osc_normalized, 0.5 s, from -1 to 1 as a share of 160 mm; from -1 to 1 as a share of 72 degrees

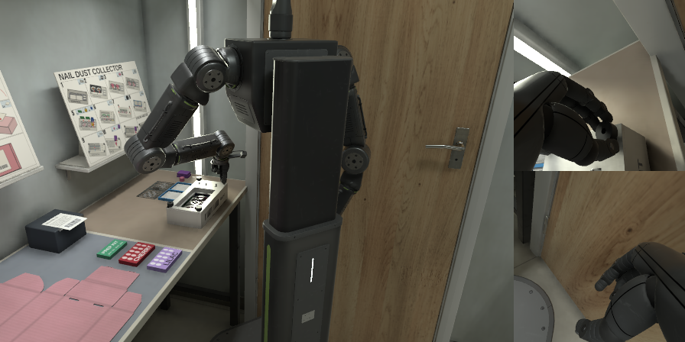R 124 -213 525, -13 22 -97, 89 -41 -22, 22, tips 12 15 104, 13 64 105, 5 37 62, -9 34 55, -18 33 49. L 357 37 839, 0 0 -100, -94 34 0, 15, tips 13 -25 105, 20 -53 106, 5 -52 105, -8 -34 55, -18 -33 50. Base. Camera -882 588 1400, 81 -46 -36, -48 -88 2

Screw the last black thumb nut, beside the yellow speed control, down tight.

[0.000, 0.000, 0.000, 0.000, 0.000, 0.000, 0.44, 0.000, 0.000, 0.000, 0.000, 0.000, 0.000, 0.000, 0.000, 0.000, 0.000, 0.000, 0.000, 0.000, 0.000, 0.000, -0.004, -0.001, -0.003, 0.001, 0.005, -0.740, 1.00, 0.007, -0.063, -0.026, -0.004, 0.018, -0.012, -0.001, 0.018, -0.012, 0.000, 0.000, -0.020, 0.006, 0.000, -0.015, 0.000, 0.000, 0.000]
